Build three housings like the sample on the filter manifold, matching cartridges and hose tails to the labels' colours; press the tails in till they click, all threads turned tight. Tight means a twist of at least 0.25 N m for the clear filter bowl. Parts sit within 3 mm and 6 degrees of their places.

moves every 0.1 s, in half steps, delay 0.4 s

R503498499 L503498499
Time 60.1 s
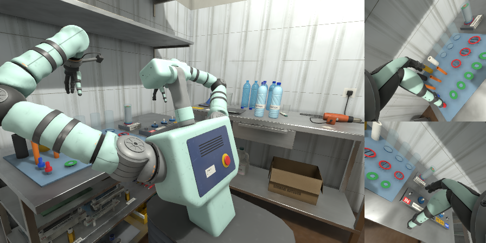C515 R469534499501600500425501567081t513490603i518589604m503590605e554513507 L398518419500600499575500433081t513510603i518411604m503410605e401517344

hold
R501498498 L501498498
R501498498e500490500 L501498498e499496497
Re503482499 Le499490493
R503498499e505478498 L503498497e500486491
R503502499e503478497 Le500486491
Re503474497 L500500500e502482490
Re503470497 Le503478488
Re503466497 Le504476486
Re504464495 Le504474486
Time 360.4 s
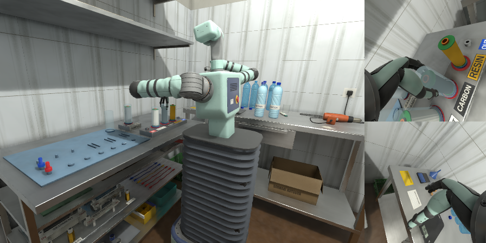C515 R561517630500600500501500600081t513490603i518589604m503590605e631494588 L470557563500600499539499408051t513492604i520429605m506429605e442521476

L500498496500602500500
L502498496500602500500
L502498496500602500500t501473495
L502498496501602498500
L502498496500600500500
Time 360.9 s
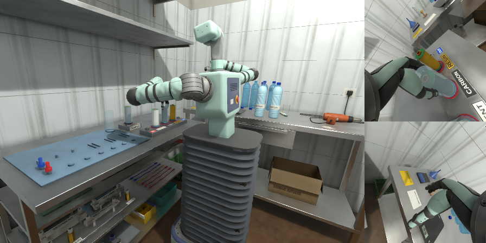C515 R561518630500600500501500600081t513490603i518589604m503590605e631494588 L470557563500600499447499415051t513491604i520428605m506429605e443528474

L502498496502600501500
L502498496502602501500
L501498494500596500500
L500498496499558502500
hold
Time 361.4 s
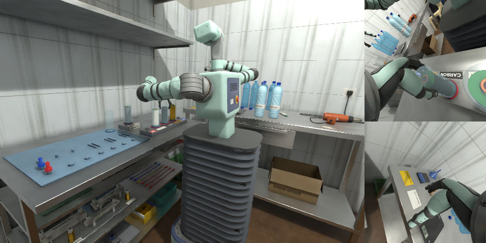C515 R561518630500600500501500600081t513490603i518589604m503590605e631494588 L470558563500600500400500495051t512492604i520429605m505429605e453522493

L501496494
L501498494500500500500
L500498496
hold
Lt504473495i498514499
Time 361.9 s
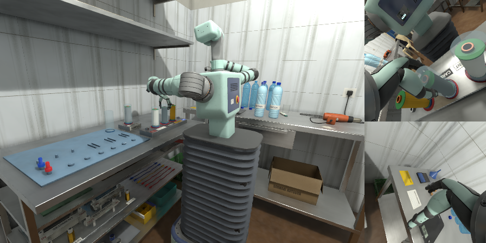C515 R561517630500600500501500600081t513490603i518589604m503590605e631494588 L470558563500600500408500539051t512492604i520429605m506429605e464516504

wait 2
Lt502486499i499507500m500508499
L500498496500502500500t499500500i501500500m500501500
L500498496500500500500t500501500i500499500m500499500
Lt500501500i500499500m500499500
Lt500502500i500498500m500498500
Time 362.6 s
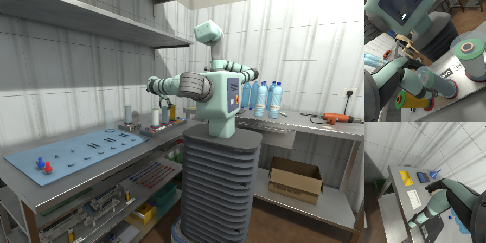C515 R561517630500600500501500600081t513490603i518589604m503590605e631494588 L470558563500600500408500540051t512492604i520429605m506429605e464516505

L502496496500494500500t500502500i500498500m500498500
L502496496500458500500t501508500i500492500m500492500
L501498494500418500500t501506500i500494500m500493500
L499498493500398500500t501504500i500498500m500497500
L500496496502396501500
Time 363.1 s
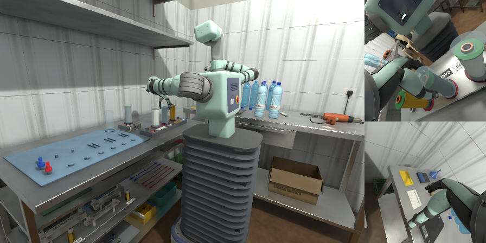C515 R561517630500600500501500600081t513490603i518589604m503590605e631494588 L470558563500600500408500539056t511495604i520426605m505426605e464516504

L501496498503396499500
L503496499503396499500e462526427
L503496499501396498500t500499500
L501496498501398498500
L502496496503398499500e481484468
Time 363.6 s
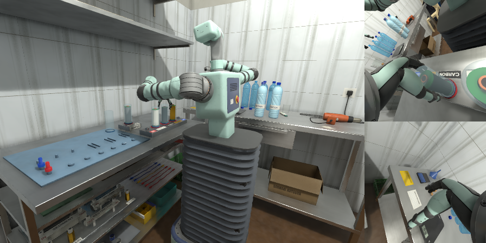C515 R561517630500600500501500600081t513490603i518589604m503590605e631494588 L469558563499600499408499461067t512501604i520421605m505421605e447526483

L502496496503398499500
L502496496501398498500
L501496498500396500500
L500496500500396500500
L500496500500396500500
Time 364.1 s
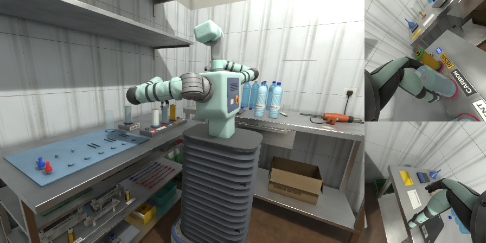C515 R561517630500600500501500600081t513490603i518589604m503590605e631494588 L470558563500600499481499402066t512500604i520421605m505421605e441524472

L501496498500396500500
L502496496500404500500
L502496496499440502500e531466544
L501496498499478502500
hold
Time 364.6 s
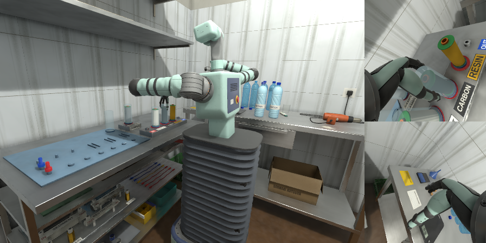C515 R561518630500600500501500600081t513490603i518589604m503590605e631494588 L470558563501600500571499429066t512500604i520421605m505421605e446511485

hold
Lt500497500i500503500m500503500
Lt500492500i500508500m500508500
Lt500488500i500512500m500512500
Lt500488500i500512500m500512500
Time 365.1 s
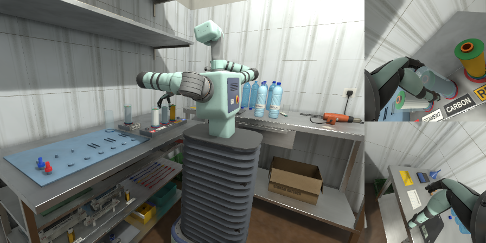C515 R561517630500600500501500600081t513490603i518589604m503590605e631493588 L470558563500600500591500460066t512500604i520421605m505421605e450507491

L500496496t500496500i499501500m500501500
Lt501485499i499505500m500504499
Lt502475496i498510499m500509497
Lt502472495i499513499m500512497
Lt502471494i499515498m500514497
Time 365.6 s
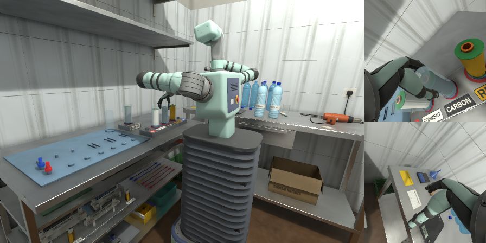C515 R561518630500600500501500600081t513490603i518589604m503590605e631494588 L470558563500600500591500459053t512494605i521429606m505429606e450507491

L499496497500506500500i499516498
L501496498500516500500
L501498498500550500500
L501498498500584500500
L500498496501598498500
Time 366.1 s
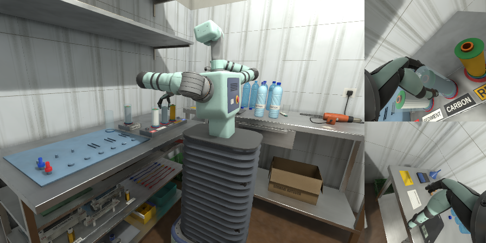C515 R561517630500600500501500600081t513490603i518589604m503590605e631494588 L470558563500600500591500458051t513492604i521429605m506429605e449507490

L500498496500602500500
L502498496502602501500
L502498496503602499500
L500498496500602500500
L500498496500602500500e508526506
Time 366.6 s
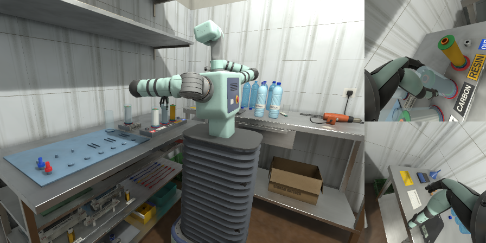C515 R561517630500600500501500600081t513490603i518589604m503590605e631494588 L470558563500600499539499408051t513492604i521429605m506429605e442520476

L502498496501602498500
L502498496501600498500
L502498496500602500500
L502498496500602500500
L502498496500602500500
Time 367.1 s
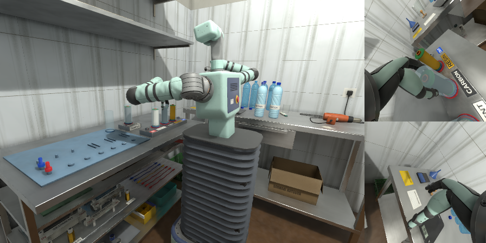C515 R561518630500600500501500600081t513490603i518589604m503590605e631494588 L470558563500600500447500415051t513492604i521429605m506429605e442527474

L502498496500600500500
L502498496502600501500
L502498495501594503500
L501498494499558502500
L500496496499520502500
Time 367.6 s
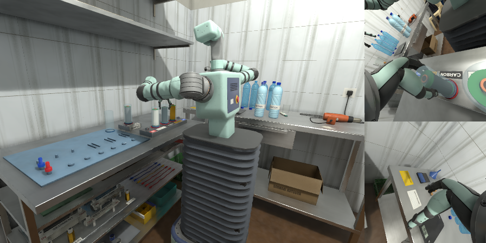C515 R561518630500600500501500600081t513490603i518589604m503590605e631493588 L470558563501600500400501495051t512492604i521429605m505429605e453522493

hold
hold
L500498496500500500500t501478497i498512499m500511498
L500498496500502500500t501493500i499504500m500504500
Lt500501500i500499500m500499500
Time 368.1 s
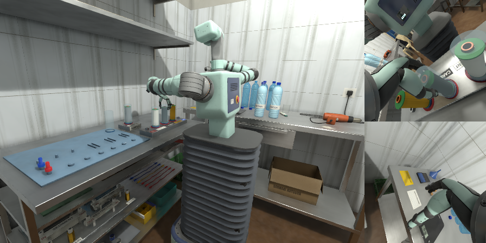C515 R561518630500600500501500600081t513490603i518589604m503590605e631493588 L470558563500600500408500539051t512492604i521429605m505429605e464516504

Lt500501500m500499500
Lt500501500i501498500m500498500
L500496496500492500500t500502500i500498500m500498500
L502496495500456500500t501506500i500495500m500495500
L502498495499416502500t501507500i500493500m500492500
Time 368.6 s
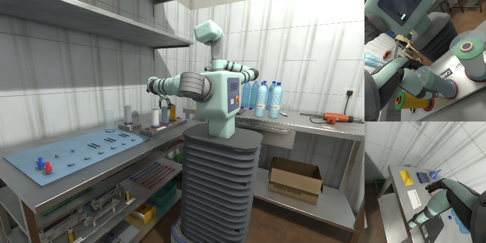C515 R561517630500600500501500600081t513490603i518589604m503590605e631493588 L470558563500600500408500540055t512494604i520427605m505427605e464516505

L498498495500400500500t500505500i499496500m500495500
L500496496503396499500t500502500i499499500m500499500
L501496498503396499500
L503496499501396498500t500499500i500501500
L503496499501396498500e469510436
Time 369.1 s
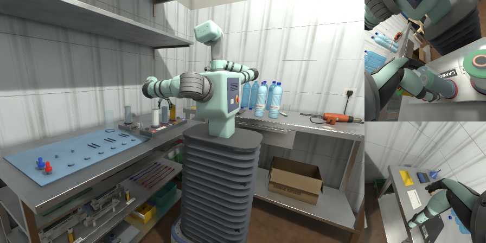C515 R561517630500600500501500600081t513490603i518589604m503590605e631493588 L469558563499600499401499490068t513500604i521420605m505420605e452522492

L501496498503396499500
L502496496503398499500
L502496496501398498500e490474489
L501496498501398498500
L501496498500396500500
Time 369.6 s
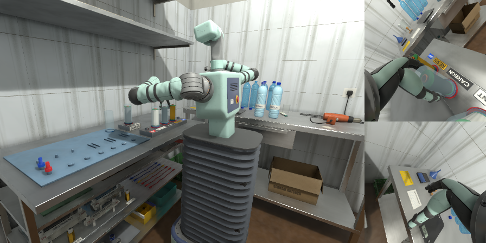C515 R561517630500600500501500600081t513490603i518589604m503590605e631494588 L469558563499600499454499411067t513500604i520421605m505421605e442526473

L503496499500396500500
L503496499500396500500
L501496498500396500500
L499496497499404502500
L499496497499440502500
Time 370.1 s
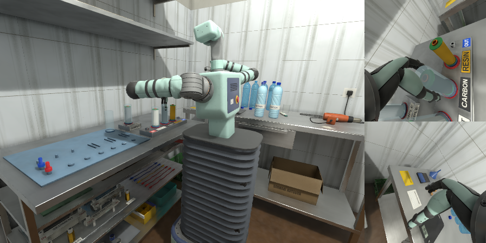C515 R561517630500600500502500600081t513490603i518589604m503590605e631494588 L470558563501600500547499412067t513500604i520421605m505421605e442516478

L502496496499478502500
hold
hold
hold
hold
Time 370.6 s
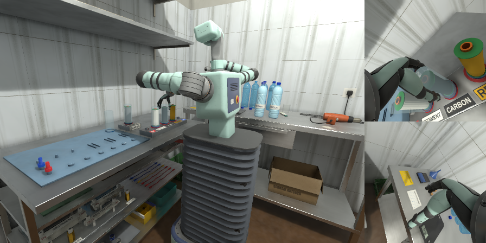C515 R561518630500600500501500600081t513490603i518589604m503590605e631494588 L470558563500600500591500459067t513500604i520421605m505421605e450505491

Lt500494500i500506500m500505500
Lt500488500i500511500m500511500
Lt500487500i500512500m500512500
Lt500489500i500507500m500512500
Li499504500m500502499
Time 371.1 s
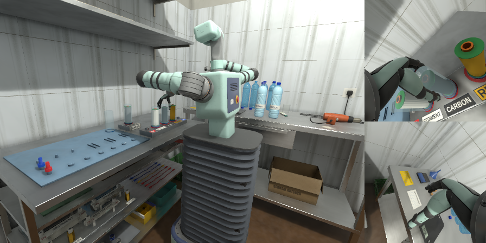C515 R561518630500600500501500600081t513490603i518589604m503590605e631494588 L470558563500600500591500459064t513499604i520423605m505422606e450505491

Lt501480498i499508500m500507498
Lt502471495i499513499m500511497
hold
L499498497500502500500t502471494i499516498m500514497
L499498497500508500500
L499498497500532500500
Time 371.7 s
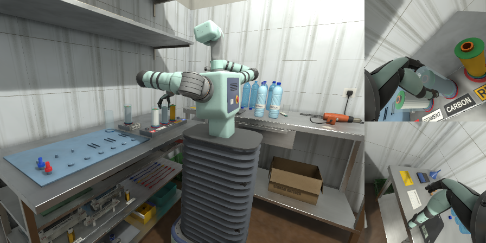C515 R561517630500600500501500600081t513490603i518589604m503590605e631494588 L470558563500600500591500459052t513492605i520428606m505429605e450505491

L501498498500570500500
L499498497501594498500
L500498496501600498500
L501498498502602501500
L501498498502602501500
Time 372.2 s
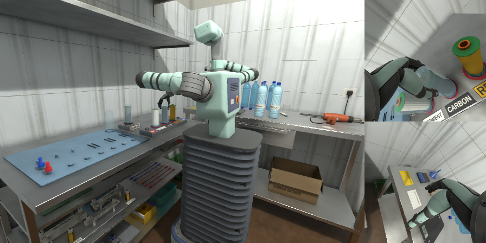C515 R561518630500600500501500600081t513490603i518589604m503590605e631494588 L470558563500600499582500443051t513492605i521429605m505429605e446510485

L502498496503602499500e495536472
L499498497501602498500
L499498497500602500500
L502498496500602500500e520522535
L502498496501602498500
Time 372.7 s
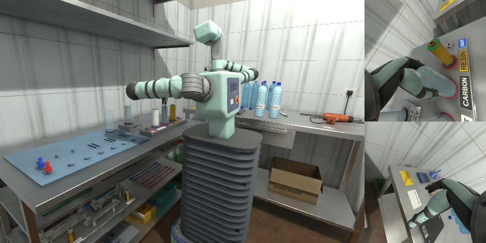C515 R561517630500600500501500600081t513490603i518589604m503590605e631494588 L470558563500600499502499400051t513492605i521429605m505429605e440523472

L502498496501602498500
L502498496502602501500
L502498496502600501500
L502498496500600500500
L502498495499602502500
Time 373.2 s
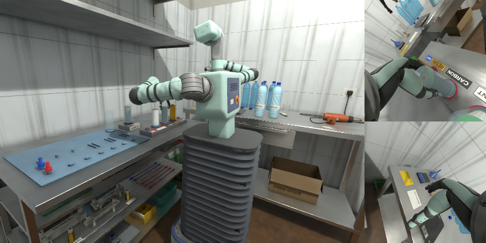C515 R561518630500600500501500600081t513490603i518589604m503590605e631494588 L470558563501600499419500441051t513491605i521428605m505429605e446526482

L502498495501580503500
L502498496502538501500
hold
hold
hold
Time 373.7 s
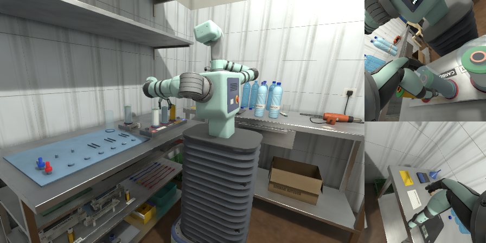C515 R561518630500600500501500600081t513490603i518589604m503590605e631494588 L470558563500600500405500531051t513492604i521429605m505429605e462517503

L501498494499500502500t500485499i499508500m500507499
Lt501500500i500501500m500501500
Lt500501500i500499500m500499500
Lt500501500i500498500m500498500
L500498496t500501500i500498500m500498500
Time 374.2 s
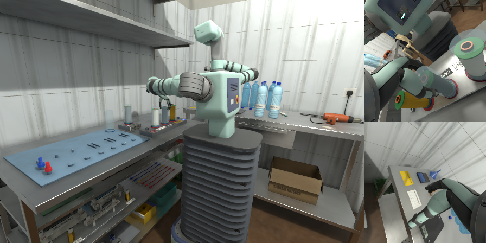C515 R561517630500600500501500600081t513490603i518589604m503590605e631494588 L470558563500600501408500540051t513492605i521429605m505429605e463516504

L500498496500494500500t501502500i500497500m500497500
L502496496500458500500t500508500i500493500m501492500
L502496496500416500500t500506500i500495500m501493500
L500496496500398500500i499498500m501497500
L498496495501396498500m500501500
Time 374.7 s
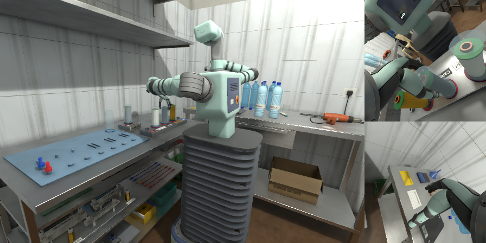C515 R561517630500600500501500600081t513490603i518589604m503590605e631494588 L470558563500600500408500538057t513495605i521426605m505426605e463517504

L500496496503396499500t500499500
L501496498503396499500
L503496499501396498500
L503496499501396498500
L502496496503398499500e483484469
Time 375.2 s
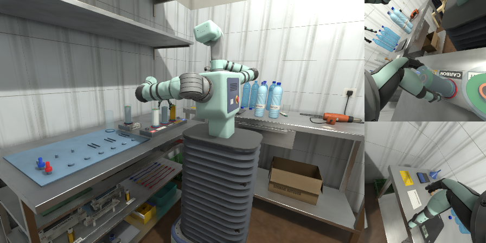C515 R561517630500600500501500600081t513490603i518589604m503590605e631494588 L469558563499600499412499452067t513501605i520421605m505421605e446526483

L502496496503398499500
L501498498501398498500
L501498498500398500500
L503496499500396500500
L501496498500396500500
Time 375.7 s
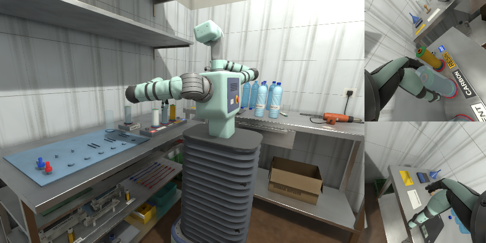C515 R561517630500600500501500600081t513490603i518589604m503590605e631494588 L470558563500600499491499400066t513500605i520421605m505421605e440522471

L501496498500396500500
L501496498499402502500
L499496497499438502500
hold
L500496496
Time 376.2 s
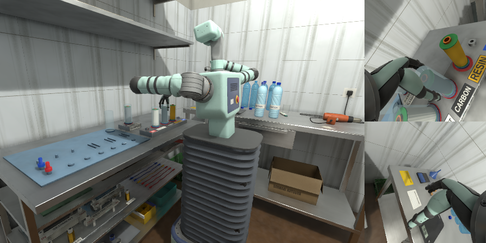C515 R561518630500600500501500600081t513490603i518589604m503590605e631494588 L470559563501600500577499436066t513500605i520421605m505421605e446510485

L500496496
hold
hold
Lt499495500i500505500m500505500
Lt499489500i500511500m500511500
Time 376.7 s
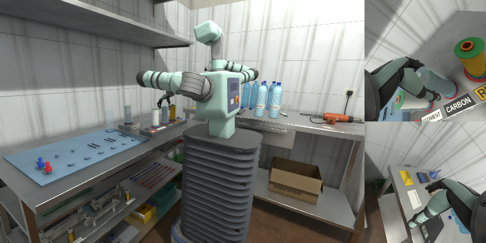C515 R561517630500600500501500600081t513490603i518589604m503590605e631493588 L469558563500600500591500459066t513500605i520421605m505421605e450505491

Lt500489500i500512500m500512500
Lt500489500i500511500m500511500
Lt500495500i500501500m500501499
Lt501484499i499506500m500505499
Lt501473496i499511499m500510497
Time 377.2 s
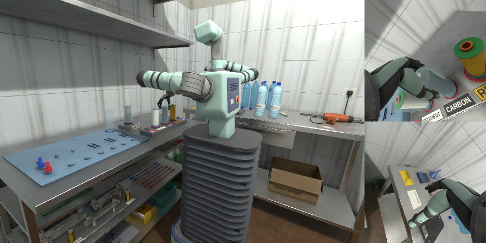C515 R561518630500600500501500600081t513490603i518589604m503590605e631494588 L470558563500600500591500459053t513494605i520428605m505429606e450505491

Lt502472495i499513499m500512497
L501496498502502501500t502472495i499515498m500515497
L499496497502508501500
L499498497500532500500
L502498496500568500500t501471494
L502498496500592500500
